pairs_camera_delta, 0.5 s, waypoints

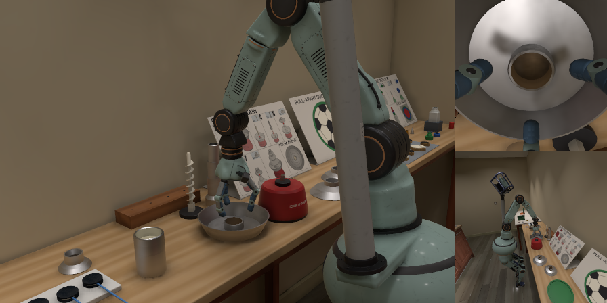R 16 157 1282, 3 96 27, -99 -1 14, 80, tips 0 -48 146, 41 24 147, -41 24 147. Base. Camera 1369, -3 -96 -27

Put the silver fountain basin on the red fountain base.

position x=+2 y=+46 z=+12 grip=+1 thumb thumb_x=+0 thumb_y=+0 thumb_z=+0 index index_x=+0 index_y=+0 index_z=+0 middle middle_x=+0 middle_y=+0 middle_z=+0
